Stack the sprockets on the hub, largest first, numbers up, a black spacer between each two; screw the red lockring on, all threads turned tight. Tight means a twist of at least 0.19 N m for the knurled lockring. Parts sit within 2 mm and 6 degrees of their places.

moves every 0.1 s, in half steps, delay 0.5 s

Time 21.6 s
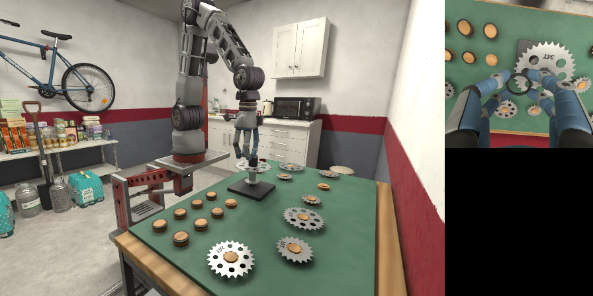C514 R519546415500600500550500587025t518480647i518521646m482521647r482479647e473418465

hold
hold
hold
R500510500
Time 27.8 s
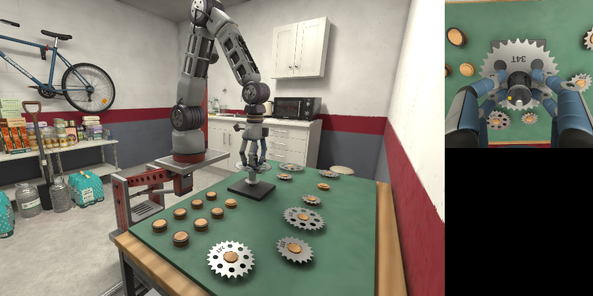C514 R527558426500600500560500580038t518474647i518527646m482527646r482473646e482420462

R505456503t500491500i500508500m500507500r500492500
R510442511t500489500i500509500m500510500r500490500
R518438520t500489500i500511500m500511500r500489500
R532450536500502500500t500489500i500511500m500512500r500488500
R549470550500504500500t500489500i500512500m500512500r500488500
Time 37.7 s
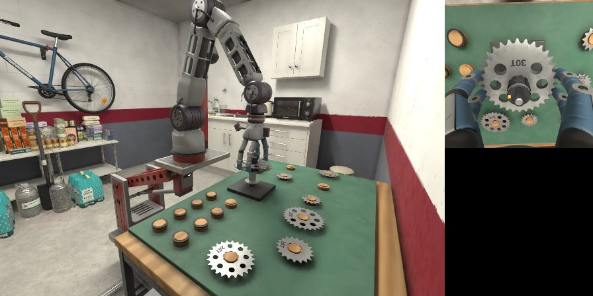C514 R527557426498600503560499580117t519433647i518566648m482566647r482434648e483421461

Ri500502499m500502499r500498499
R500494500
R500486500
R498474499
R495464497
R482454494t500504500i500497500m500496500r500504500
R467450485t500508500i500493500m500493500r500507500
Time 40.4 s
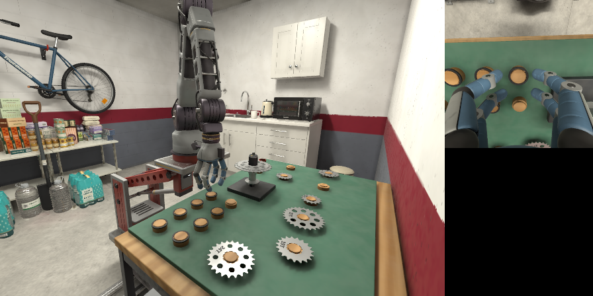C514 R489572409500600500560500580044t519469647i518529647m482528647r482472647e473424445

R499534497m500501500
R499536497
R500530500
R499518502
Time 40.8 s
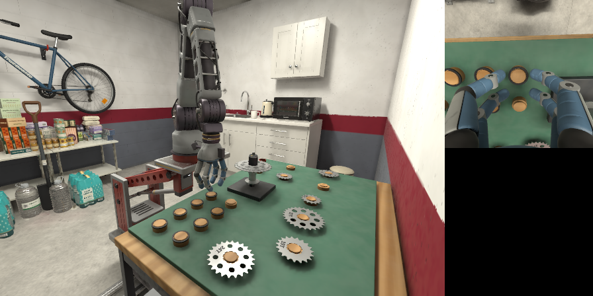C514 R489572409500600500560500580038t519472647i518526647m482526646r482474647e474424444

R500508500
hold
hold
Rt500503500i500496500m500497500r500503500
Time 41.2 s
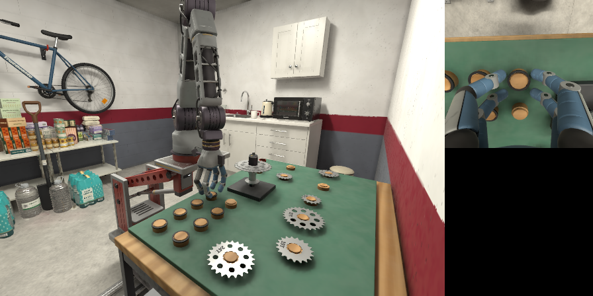C514 R489579408500600500560500580039t519473646i518527647m482527647r482473647e476427438

Rt500505500i500495500m500495500r500505500
Ri500495500
Rt500505500i500495500m500495500r500505500
Rt500502500i500499500m500498500r500502500
Ri500497499m500497499r500503499
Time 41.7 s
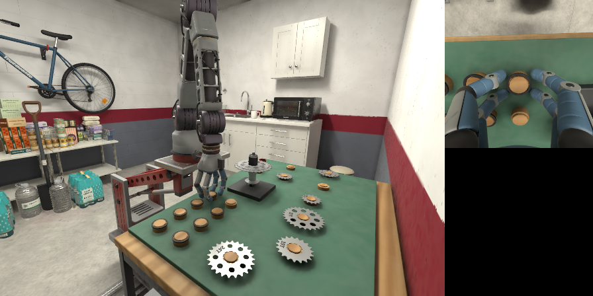C514 R489581409500600500560500580039t519473646i518527647m482527647r482473647e477429435

Rt500502499i500497499m500497499r500503499
hold
hold
Rt500501500
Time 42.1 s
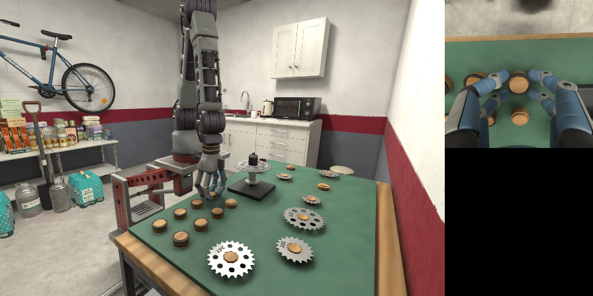C514 R489581409500600500560500580028t519478646i518522647m482523647r482477647e477429435

hold
hold
R500492500
R500482500
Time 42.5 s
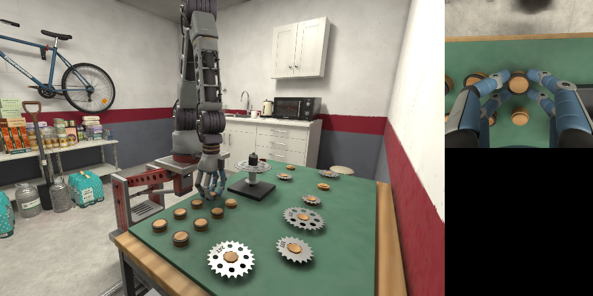C514 R489581409500600500560500580025t519479646i518521646m482521646r482479646e477429435

R503472502
R508466502
R516456507
R528446512
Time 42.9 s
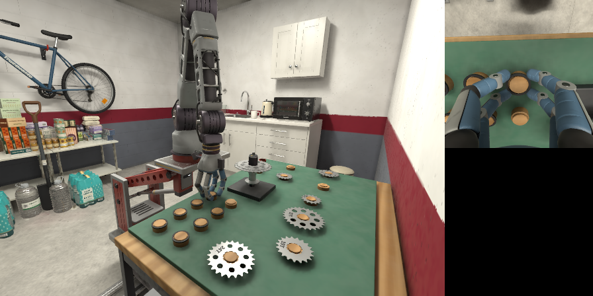C514 R489581409500600500560500580025t519479646i518520646m482521646r482479646e477429435

R541434517
R549426522501500498500
R558420528
R563418531
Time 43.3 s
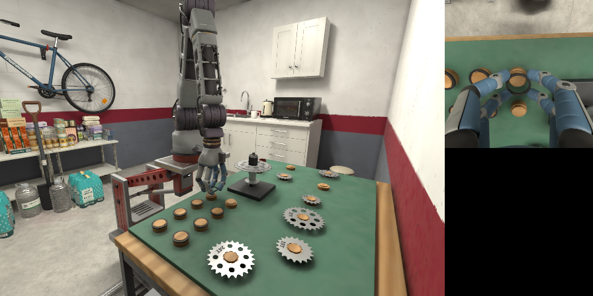C514 R490575409500600500560500580025t519479646i518520646m482521646r482479646e476426441

R569420532
R573426534
R575440535
R573456534
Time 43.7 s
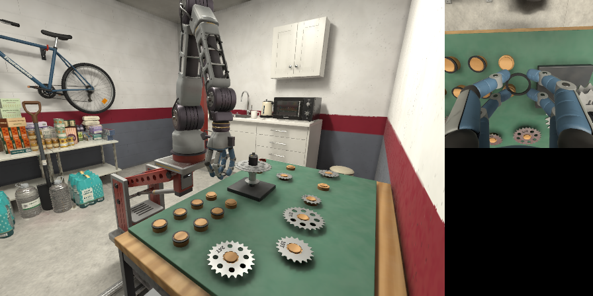C514 R498561413500600500560500580025t519479646i518520646m482521646r482479646e473420455

R566484530
R556506524
R539518516
R523518512
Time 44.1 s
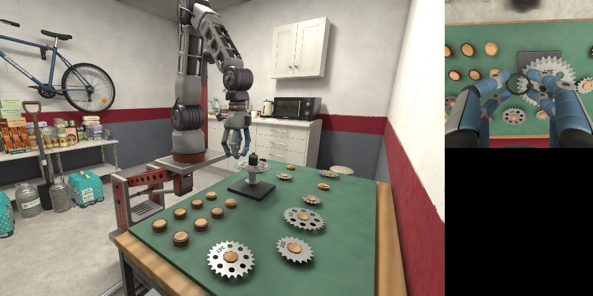C514 R512545419500600500560500580025t519479646i518520646m482521646r482479646e469417469

R512512507
hold
hold
hold
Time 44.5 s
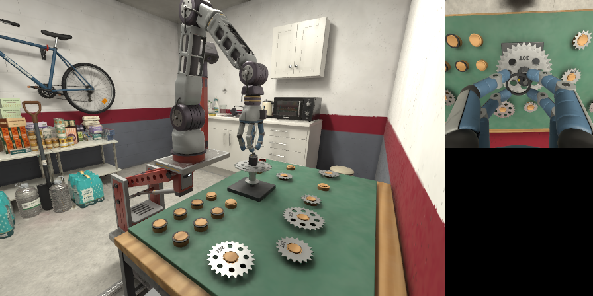C514 R525543425499600500560500580025t519479646i518520646m482521646r482479646e471417471

R500510500
R500518500
R500522500
R499518502
R499518502
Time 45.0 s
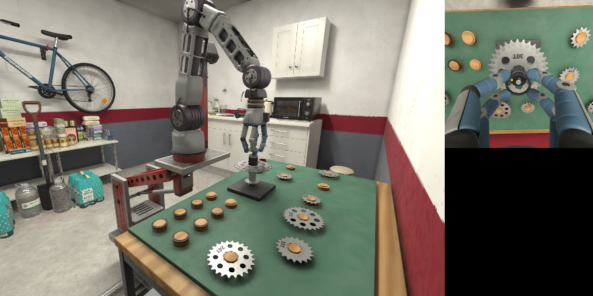C514 R527545426500600500560500580025t519479646i518520646m482521646r482479646e474418469

R500520500
R500522500
R500522500
R500524500
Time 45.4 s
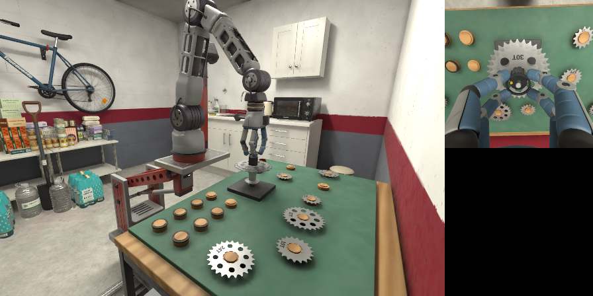C514 R527548426500600500560500580025t519479646i518520646m482521646r482479646e476418468

R500524500
R500518500
R500510500r500502500
Rt500501500i500499500m500499500r500501500
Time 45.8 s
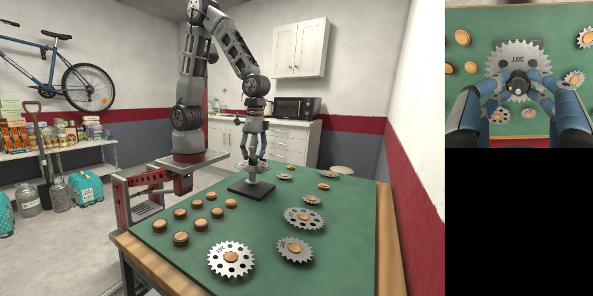C514 R527553427500600500560500580025t519479646i518520646m482521646r482479646e479419465

Rt500499500i500501500m500501500r500499500
hold
Rt500498500i500502500m500501500r500499500
Rm500502500r500498500
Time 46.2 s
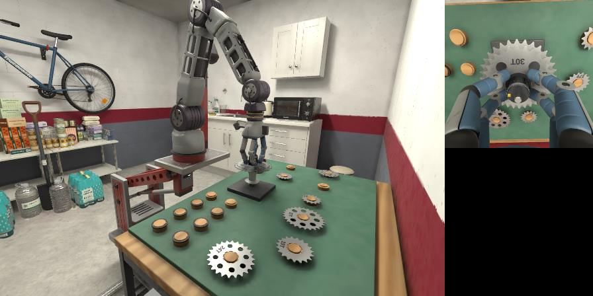C514 R527556426500600500560500580025t519479646i518520646m482521646r482479646e481420463

Rt500497500i500504500m500504500r500496500
Rt500497500i500505500m500503500r500496500
Ri500503500
hold
hold
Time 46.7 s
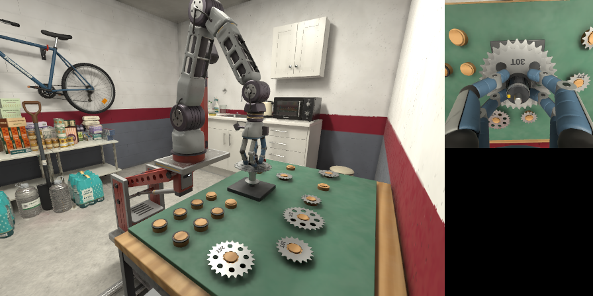C514 R527557426500600500560500580028t519478646i518522646m482522646r482478646e482420463

hold
R500490500
R500478500t500499500i500502500m500502500r500499500
R502466497t500495500i500506500m500506500r500495500
R505458491t500491500i500509500m500509500r500491500
R514450473t500489500i500511500m500511500r500489500
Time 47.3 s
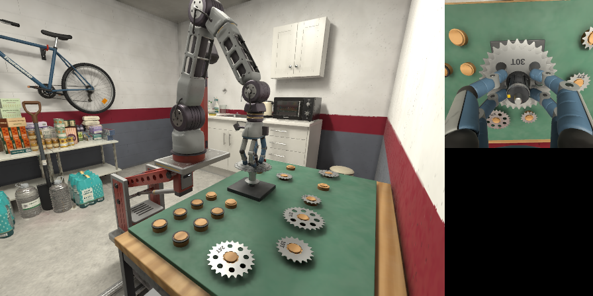C514 R527557426500600500560500580035t519475646i518525646m482525646r482474646e482420463

R525450454500498500500t500488500i500512500m500512500r500488500
R539462430500494500500t500488500i500512500m500512500r500488500
R549480413500492500500t500488500i500512500m500512500r500488500
R556500403500488500500t500489500i500512500m500512500r500488500
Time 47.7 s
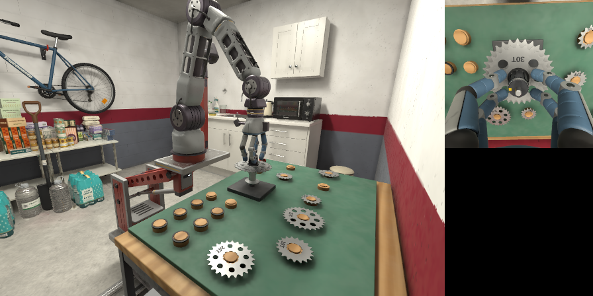C514 R527552426500600500560500580041t519472647i518528646m482528646r482472646e479419465

R555516400500486500500t500489500i500512500m500512500r500488500
R556530403498484499500t500489500i500512500m500512500r500488500
R554540406498484499500t500489500i500512500m500512500r500488500
R550552411498484499500t500490500i500511500m500511500r500489500
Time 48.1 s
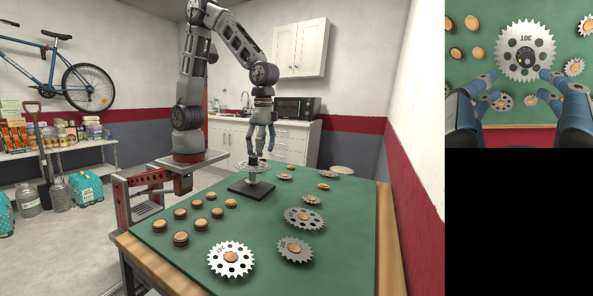C514 R533543416500600500558500582069t519457647i518542647m482542646r482458647e478419464

R546562415497484501500t500493500
R540570429498488499500
R533572441498492499500
R523570458498496499500
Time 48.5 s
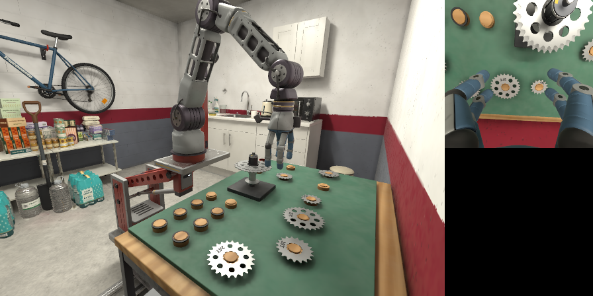C514 R546547393500600501548499588100t519442647i518558647m482558647r482442647e493428446

R515562474498496499500
R508550486
R503536495500500500500
R501518498
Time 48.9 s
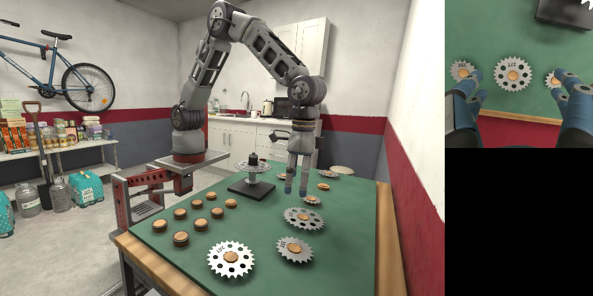C514 R554561378500600501541499591114t519435647i518565647m482565647r482435647e504441432

hold
hold
hold
R502510501
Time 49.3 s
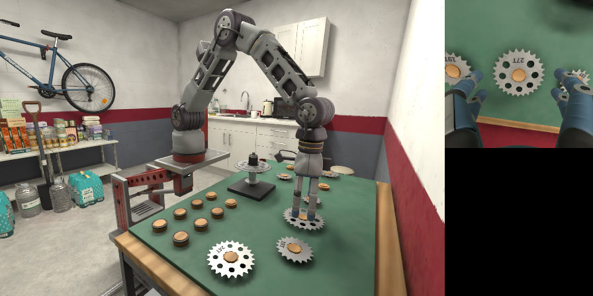C514 R556571374500600500539500592114t519435647i518565647m482565647r482435647e508447427

R502522501
R503534499
R503536499
R503532499
R500524500
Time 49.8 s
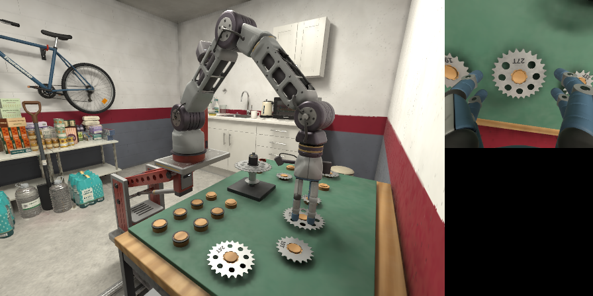C514 R556572374500600500539500592114t519435647i518565647m482565647r482435647e509448426

R500512500
hold
hold
Rt500505500i500497500m500497500r500503500
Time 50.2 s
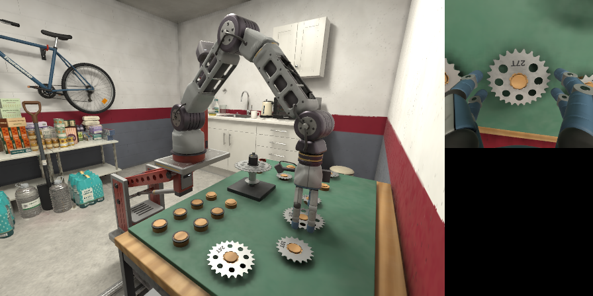C514 R557579374500600501539500592114t519435647i518565647m482565647r482435647e511451424

Rt500506500i500496500m500495500r500504500
Ri500496500r500504500
Rt500503500i500496500m500496500r500504500
Rt499500500i500496500m500495500r500504500
Rt500497500i500496500m500501500r500504500
Rt500500501i500497500m500497500r500503500
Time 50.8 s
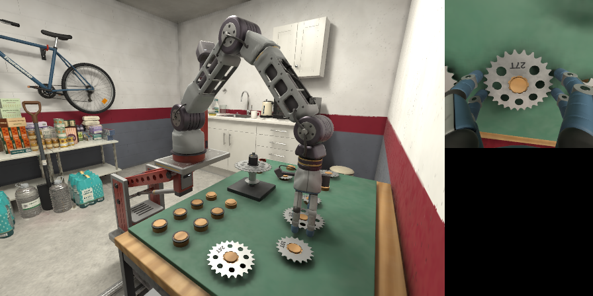C514 R557581374500600500539500592113t519435647i518564647m482564647r482435647e512453423

Rt500503501i500495501m500494501r500506501
hold
hold
R500490500
R500480500
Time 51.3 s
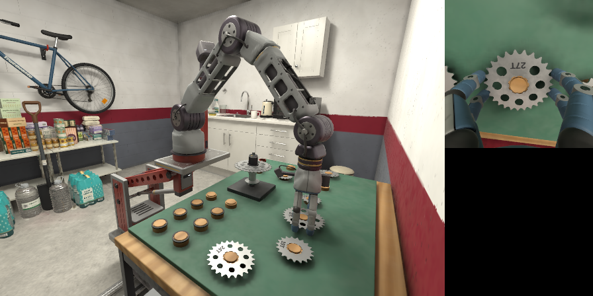C514 R557581374500600500539500592105t518439647i518559647m482559647r482440647e512453423

R498472503
R495466509
R488458521
R481450533
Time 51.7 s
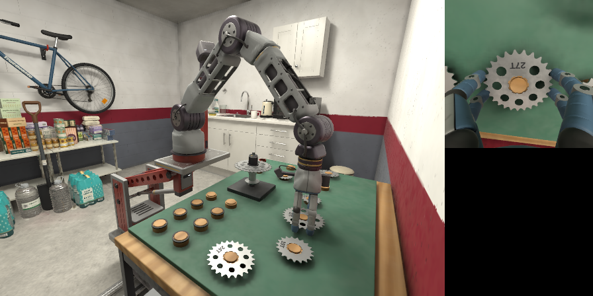C514 R557581374500600500539500592103t518439647i518559647m482559647r482440647e512453423

R472440546500504500500
R467434559500506500500
R462432568500510500500
R459432573502514501500
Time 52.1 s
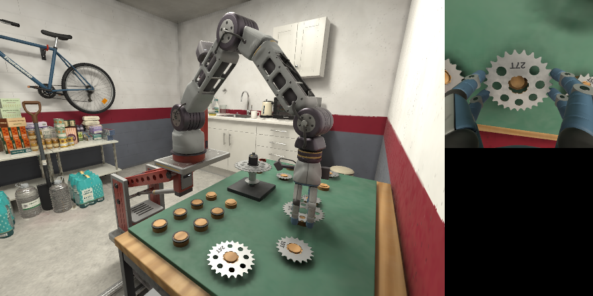C514 R556575375500600500539500592103t518439647i518559647m482559647r482440647e510450425

R456434578502516501500
R454436582502518501500
R453442584502518501500
R452450585502516501500
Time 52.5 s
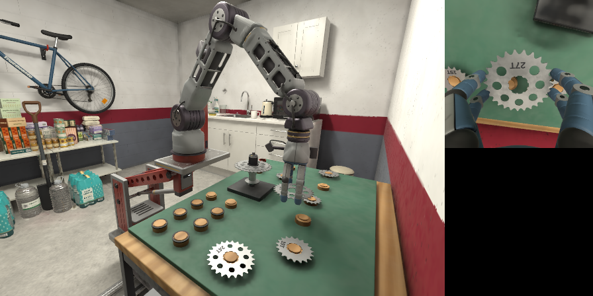C514 R550563386500600500542500591103t518439647i518559647m482559647r482440647e503439434

R452462585501514503500
R453474579499510502500
R462490568502506501500
R467502555
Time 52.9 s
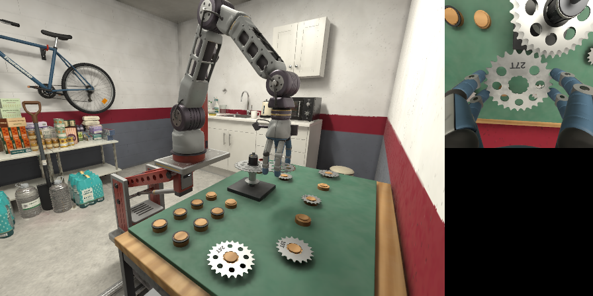C514 R541550402500600500552500585103t518439647i518559647m482559647r482440647e492427449

R478510541
R484510527500500500500
R492508514
hold
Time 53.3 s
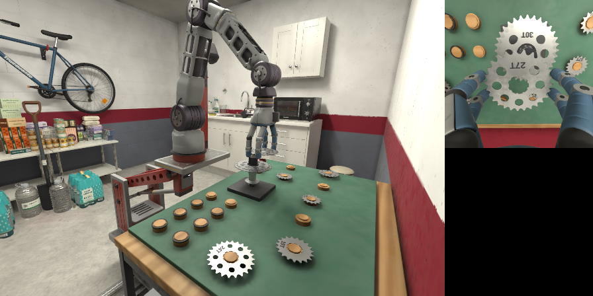C514 R531543418500600499560501580103t518439647i518559647m482559647r482440647e479419464

hold
hold
R502508501502500501500
R502518501503500502500
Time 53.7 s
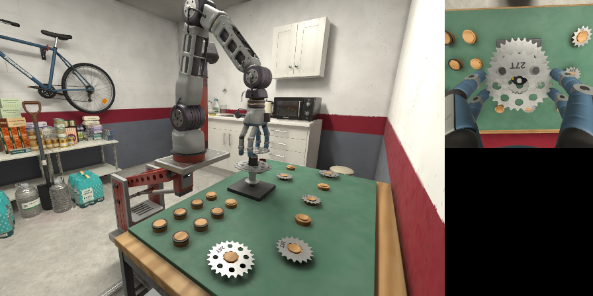C514 R527545426499600500560500580103t518439647i518559647m482559647r482440647e474418469

R502522501
R500518500
R500516500
R500518500
R500520500
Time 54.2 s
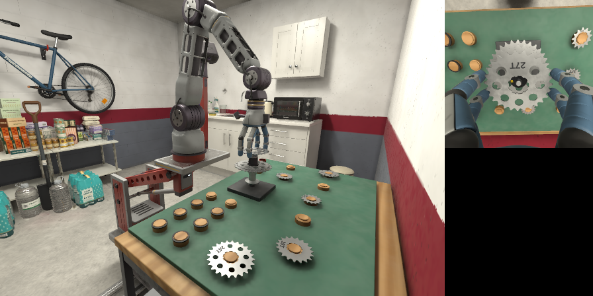C514 R527546426499600501560500580103t518439647i518559647m482559647r482440647e475418469

R500522500
R500522500
R500520500
R500514500
